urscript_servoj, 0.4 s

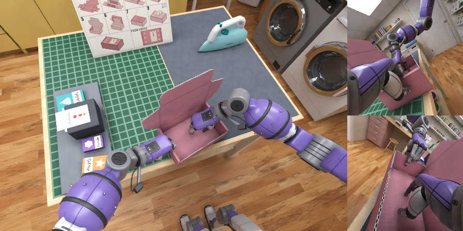R joints 44 17 -44 85 61 -72 -47, 431 11 18, 1 0 -100, 11 99 1, 22, tips 15 21 124, 15 73 125, 6 43 73, -10 41 65. L joints 60 64 -85 97 -31 32 81, 386 150 52, 10 -41 -91, -25 87 -42, 1, tips 15 -35 122, 16 -57 124, 7 -45 63, -10 -43 56. Torso joints 524. Base. Camera 222 236 719, 40 -19 -90, -32 -95 6
servoj([0.7703, 0.3038, -0.7639, 1.4808, 1.0577, -1.2492, -0.8174]) # right
rq_move(196) # right
set_thumb([0.015, 0.021, 0.124]) # right
set_index([0.015, 0.073, 0.125]) # right
set_middle([0.006, 0.043, 0.073]) # right
set_ring([-0.010, 0.041, 0.065]) # right
servoj([1.0551, 1.1117, -1.4844, 1.6953, -0.5432, 0.5515, 1.4163]) # left
rq_move(252) # left
set_thumb([0.015, -0.035, 0.122]) # left
set_index([0.016, -0.057, 0.124]) # left
set_middle([0.007, -0.045, 0.063]) # left
set_ring([-0.010, -0.043, 0.056]) # left
set_torso([0.524])
set_base([0.000, 0.000, 0.0000])

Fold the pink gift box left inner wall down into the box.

servoj([0.7632, 0.3033, -0.7683, 1.4668, 1.0540, -1.2431, -0.8276]) # right
rq_move(183) # right
set_thumb([0.015, 0.018, 0.124]) # right
set_index([0.015, 0.076, 0.125]) # right
set_middle([0.006, 0.044, 0.073]) # right
servoj([0.9152, 1.0981, -1.3464, 1.6244, -0.3657, 0.6571, 1.2104]) # left
rq_move(255) # left
set_thumb([0.019, -0.066, 0.109]) # left
set_index([0.021, -0.029, 0.110]) # left
set_middle([0.007, -0.045, 0.062]) # left
set_ring([-0.010, -0.043, 0.057]) # left
set_base([0.000, 0.000, -0.0001])
